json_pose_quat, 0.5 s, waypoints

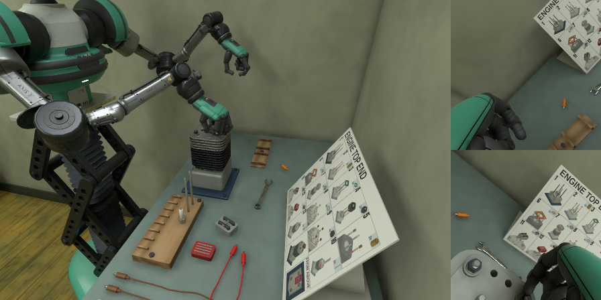R 509 32 211, 1 1 -100, 100 2 1, 2, tips 15 35 107, 19 58 109, 6 45 63, -10 43 56, -22 42 51. L 502 305 335, 0 0 -100, -98 18 0, 10, tips 18 -29 106, 18 -64 108, 7 -44 74, -10 -40 66, -21 -39 59. Base. Camera 747 -676 582, -25 83 -49, 96 28 -1
{"right": {"position": [0.509, 0.032, 0.211], "rotation": [0.002, 0.700, 0.714, 0.006], "gripper": 0.002, "thumb": [0.015, 0.035, 0.107], "index": [0.019, 0.058, 0.109], "middle": [0.006, 0.045, 0.063], "ring": [-0.010, 0.043, 0.056], "little": [-0.022, 0.042, 0.051]}, "left": {"position": [0.502, 0.305, 0.335], "rotation": [0.000, 0.639, -0.769, -0.003], "gripper": 0.010, "thumb": [0.018, -0.029, 0.106], "index": [0.018, -0.064, 0.108], "middle": [0.007, -0.044, 0.074], "ring": [-0.010, -0.040, 0.066], "little": [-0.021, -0.039, 0.059]}, "base": [0.000, 0.000, 0.000]}

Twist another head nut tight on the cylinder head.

{"right": {"position": [0.509, 0.032, 0.223], "rotation": [0.003, 0.698, 0.716, 0.000], "gripper": 0.006, "thumb": [0.015, 0.032, 0.107], "index": [0.019, 0.061, 0.109], "little": [-0.021, 0.042, 0.051]}, "left": {"position": [0.503, 0.304, 0.335], "rotation": [0.002, 0.639, -0.769, 0.001], "index": [0.017, -0.064, 0.108], "middle": [0.006, -0.044, 0.074]}, "base": [0.000, 0.000, -0.001]}
